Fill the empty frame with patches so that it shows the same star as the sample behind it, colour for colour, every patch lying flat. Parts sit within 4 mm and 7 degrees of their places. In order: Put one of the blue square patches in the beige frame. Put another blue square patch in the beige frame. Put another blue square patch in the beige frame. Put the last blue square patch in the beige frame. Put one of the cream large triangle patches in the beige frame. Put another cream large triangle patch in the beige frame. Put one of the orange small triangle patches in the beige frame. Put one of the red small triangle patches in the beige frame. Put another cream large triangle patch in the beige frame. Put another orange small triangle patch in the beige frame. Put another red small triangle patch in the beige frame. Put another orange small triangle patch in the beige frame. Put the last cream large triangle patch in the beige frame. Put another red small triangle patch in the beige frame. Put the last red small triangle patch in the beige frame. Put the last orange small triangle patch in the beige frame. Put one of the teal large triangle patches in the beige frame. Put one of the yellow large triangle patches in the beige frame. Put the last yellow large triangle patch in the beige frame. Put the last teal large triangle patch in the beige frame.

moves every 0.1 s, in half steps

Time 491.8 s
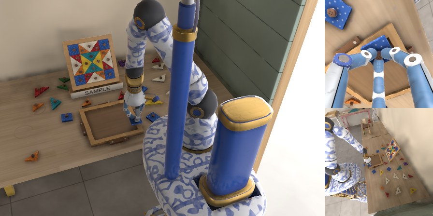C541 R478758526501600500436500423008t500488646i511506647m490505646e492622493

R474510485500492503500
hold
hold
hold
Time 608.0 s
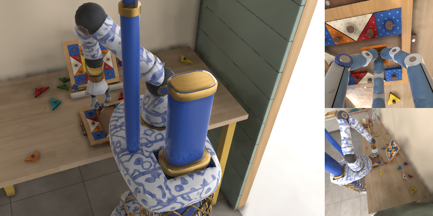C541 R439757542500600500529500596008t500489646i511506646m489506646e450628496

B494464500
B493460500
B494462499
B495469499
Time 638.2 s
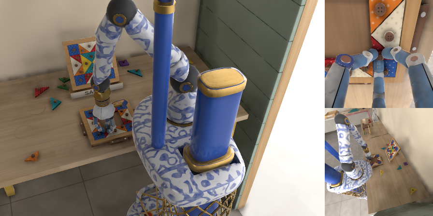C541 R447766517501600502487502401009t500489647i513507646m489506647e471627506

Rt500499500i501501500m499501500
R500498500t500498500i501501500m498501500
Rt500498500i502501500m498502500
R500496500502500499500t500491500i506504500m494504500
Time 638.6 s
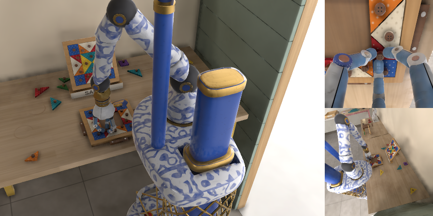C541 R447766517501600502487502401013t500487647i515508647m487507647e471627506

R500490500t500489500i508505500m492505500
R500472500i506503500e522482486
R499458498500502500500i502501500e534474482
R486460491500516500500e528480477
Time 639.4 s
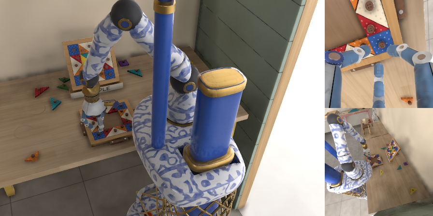C541 R436757511502600502447502416032t500476647i521512646m480512647e474625495

R419500455501592502500
R420502457501592502500e477544435
R420502457502592503500e477550435
R419500455502592503500e476552441
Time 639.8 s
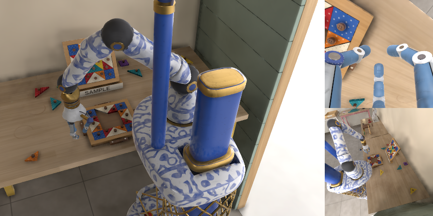C541 R419757501502600502405502469032t500476647i521512646m480512647e469635480

R420500457501594502500e476554448
R419502458500594503500e475560454
R419502458500592503500
R419502458501592502500
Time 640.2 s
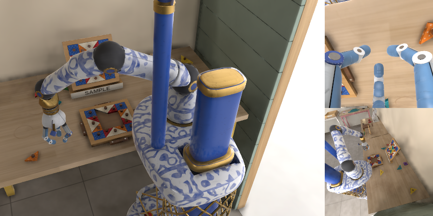C541 R401757492501600501407501537032t500476647i521512646m480512647e463648470

R419504458501592502500
R420510460501592502500
R424516462500590503500
R438520471500572503500e474568499
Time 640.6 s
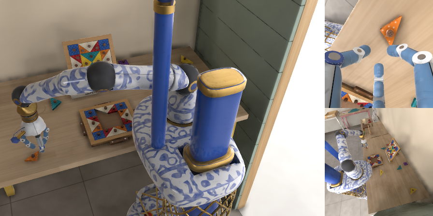C541 R384759482501600500451500587032t500476647i521512646m480512647e456664467

R460518483500548503500
R480512493500524503500
hold
hold
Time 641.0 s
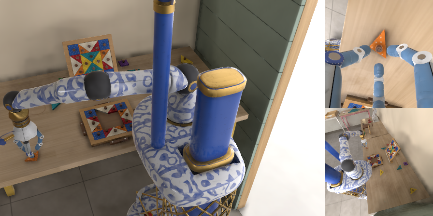C541 R378761480500600500471500596032t500476647i521512646m480512647e454671468

hold
R498516501t500503500i498499500m503499500
R497532500t500506500i496498500m505497500
R500532500
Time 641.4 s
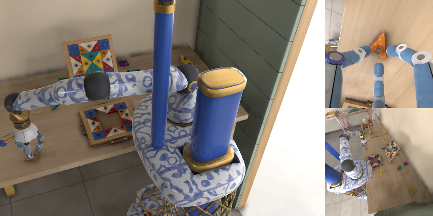C541 R378765480500600500471500596027t500479647i519511646m481511647e453673468

R500520500t500506500i496498500m505497500
R501508502t500506500i496498500m505497500
Rt500506500i496498500m505497500
Rt500506500i496498500m505497500
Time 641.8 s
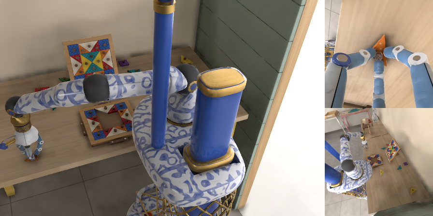C541 R378767480500600500471500596015t500486647i515509647m487507647e452674468

R500500500t500506500i496497500m505497500
Rt500504500i496497500
R500498500t500504497i495497497m506497496
R500492500t500508495i490494494m511494493
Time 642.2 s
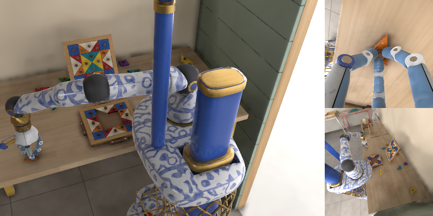C541 R378767480500600500471500596010t500489648i513508648m489506648e453674468

R500482500t500511493i486492491m515491490
R500470500m514492491
R502462503
R516460518500508500500
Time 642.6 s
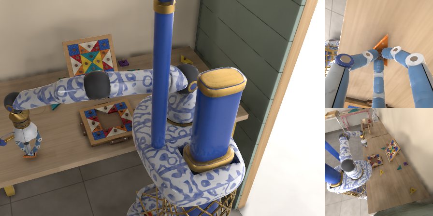C541 R378762480500600500471500596008t500490646i512507646m490505646e453670468

R532460536500520500500
R554474559500534500500e526450488
R571490579502546499500e526454491
R577498587502550499500e522456499
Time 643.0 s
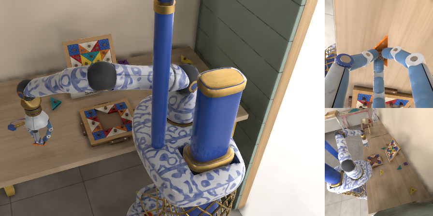C541 R389756492499600500494500600008t500490646i512507646m490505646e459659466

R579498589502550499500e516460505
R580500587500550497500e513466510
R580500590500552497500e508472514
R578500591502552499500e504476519
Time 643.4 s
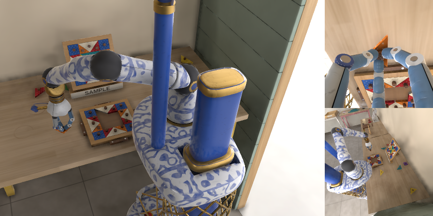C541 R406756511499600499531501595008t500490646i512507646m490505646e462651469

R579498589502550499500e501478524
R579498589500550497500e496482528
R578500591500550497500e491486534
R577504590500550500500t500509495m514494492e486490541
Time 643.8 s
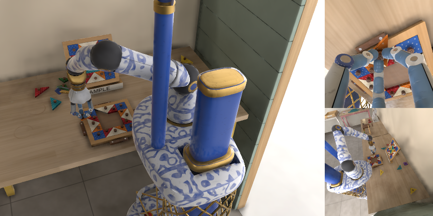C541 R423756530498600499564502577008t500490646i512507646m490505646e461647475

R576508585500548500500e482498543
R559516566502538499500
R538520544502526499500
R518514521500514497500
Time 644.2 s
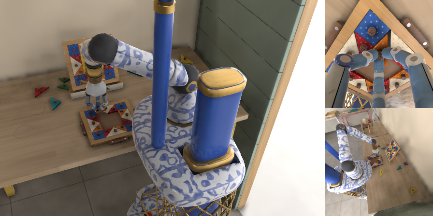C541 R436759544498600500583502556008t500490646i512507646m490506646e458647483

R508504507
hold
hold
hold
hold
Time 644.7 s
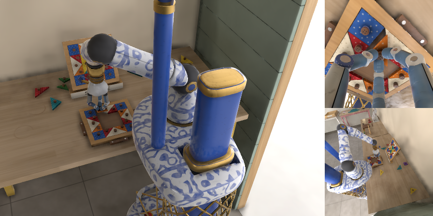C541 R437760545499600500584501554008t500490646i512507646m490506646e457647484

hold
R497500500
Ri486493492
hold
hold
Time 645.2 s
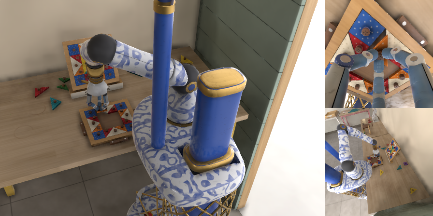C541 R437760545499600500584501554008t500490646i512507646m490506646e457648484

R502502499501498502500
R500506497502496499500
R498510497503496498500
R498510497503496498500
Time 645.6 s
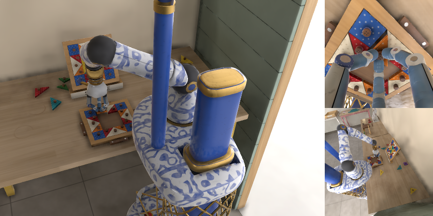C541 R437762544500600501583500556008t500490646i512507646m490506646e457648483

R500510497503496498500
R499510498
R500512500
R500512500
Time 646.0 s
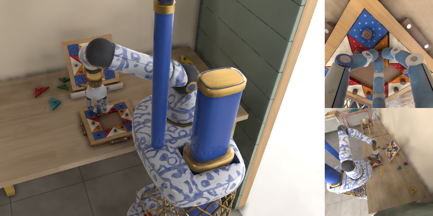C541 R437764544501600502582498557008t500490646i512507646m490506646e456650482

R500510500
R498508501t500508496i485493491
R495504504
R492500506
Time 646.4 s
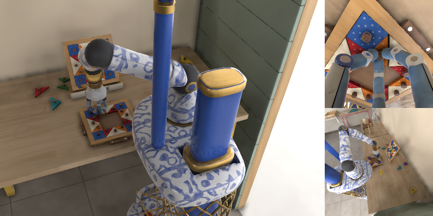C541 R436766545501600502582498557008t500490646i512507646m490506646e455651483

hold
hold
hold
R497502500t500506498i491495495m510496495
Rt500501499i498499499m502499499
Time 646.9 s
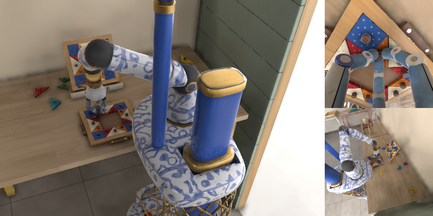C541 R435766545501600502582498557008t500490646i512508646m490506647e454652484

R500502500t500499500i501500500m499500500
Rt500498500i501500500m499500500
R500500500t500498500i501500500m499500500
Rt500497500i502501500m498501500
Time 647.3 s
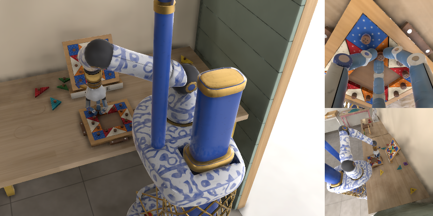C541 R435766545501600502582498557012t500488646i514509647m488507647e454652484

R500496500t500492500i506503500m493504500
R500490500t500489500i509505500m489506499
R500472500i507503500m492505499
R501456504i502501500m496502500e514480489
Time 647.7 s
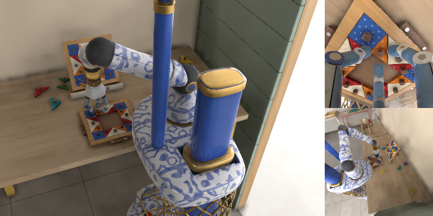C541 R435762545500600502582498557032t500477646i522512647m479512646e456650483

R510460523
R520472547
R542486573499498498500
R564496589500496500500
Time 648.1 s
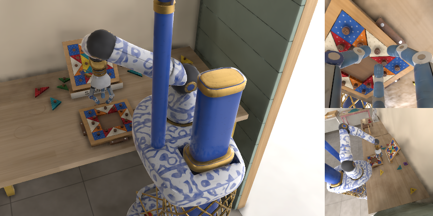C541 R442757557501600502581498558032t500476646i521512646m479512647e456647489

R584500592498494501500e492490583
R593500585e495492584
R597498580500496500500e501492584
R597498580500496500500e506494588
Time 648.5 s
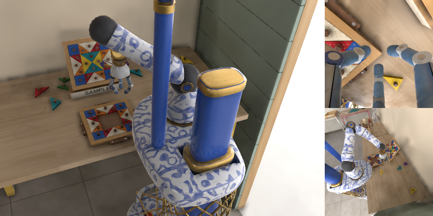C541 R463757575500600501579499561032t500476646i521512646m479512647e455644508

R594500582500496500500e508500591
R589500589500496500500e511508599
R576500598e513518600
R559500608500496500500e514528599
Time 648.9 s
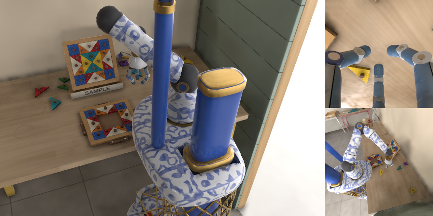C541 R481757595500600500578500563032t500476646i521512646m479512647e458646529

R532500616e515540594
R505502621501496502500e515548586
R478508621501496502500e514556579
R462514613e513562570
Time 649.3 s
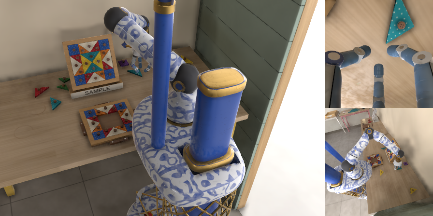C541 R481758620500600499576500565032t500476646i521512646m479512647e461657549

R461520584501498502500
R468522554
R479514526
hold
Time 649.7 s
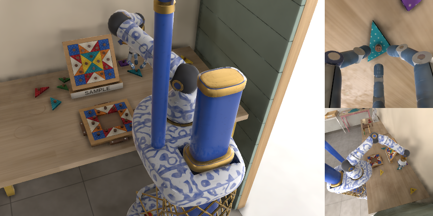C541 R476761631500600499575500566032t500476646i521512646m479512647e463666558

hold
hold
R499518498t500502500i498499500m503499500
R499534498t500504500i496498500m505498500
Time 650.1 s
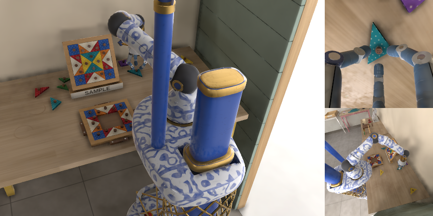C541 R476764631500600500575500566030t500477646i520512646m480511647e463666558

R499532498500498500500m505498500
R499520498t500504500i496497500m505497500
R500510500t500504500i496497500m505497500
Rt500504500i496497500m505497500
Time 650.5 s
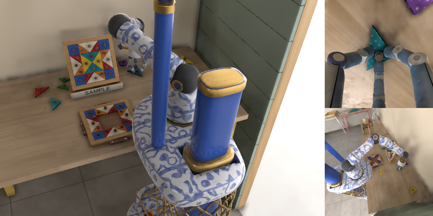C541 R475768631500600500575500567018t500483646i515508647m486508647e463669559

Rt500504500i496498500m505497500
Rt500504500i496498500m505497500
Rt500504501i496498500m505497500
R500498500t500502501i498499500m501499500
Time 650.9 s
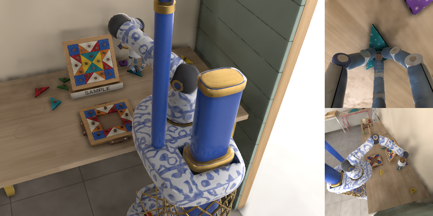C541 R475767631500600500575500567011t500486647i512507647m490506648e463669559

R500492500t500503498i494497497m506496496
R500484500t500507495i489494493m511493492
R500472500t500510494i486492491m515491491
R503462498m513493492e498484491
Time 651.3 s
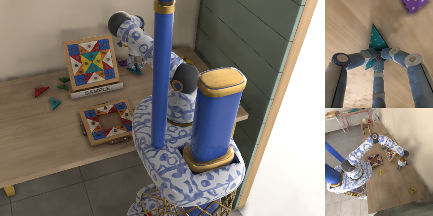C541 R475763631500600500575500567008t500487646i511506646m491505646e463667558

R517458482500496500500
R530460460500488500500
R547472432500482500500i488493493
R556488408499476498500e500440453
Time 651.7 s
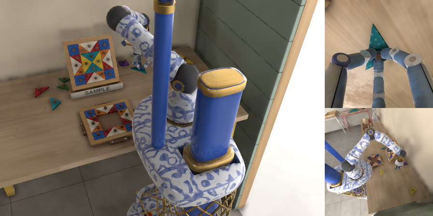C541 R483756620499600501568500573008t500487646i511506646m491505646e463657552

R549498391499472498500e498442444
R534498385499472498500e499442438
R510498380499472498500e500444430
R489498381499472498500e500450423
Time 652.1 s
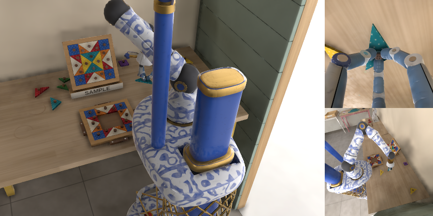C541 R488756598499600501553500585008t500487646i511506646m491505646e463644539

R468500384498472497500e499458416
R452500389496474498500e499464411
R440500393497474500500e502472409
R433498397497472500500e503476408
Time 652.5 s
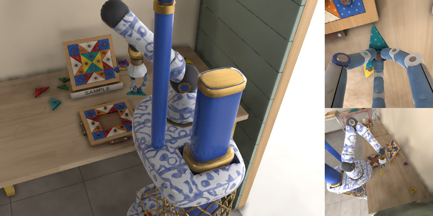C541 R479756574500600500536500593008t500487646i511506646m491505646e464635520

R429498401499472498500e506482411
R427500402500474500500e508486414
R432500399498474501500e515488419
R436500398497472500500e520490423
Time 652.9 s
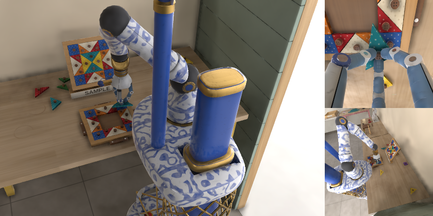C541 R461756550500600500513500599008t500487646i511506646m491505646e466632500

R445506394497472500500e522494426
R457512395498474501500e523496433
R474516415498480501500
R488518441498488501500
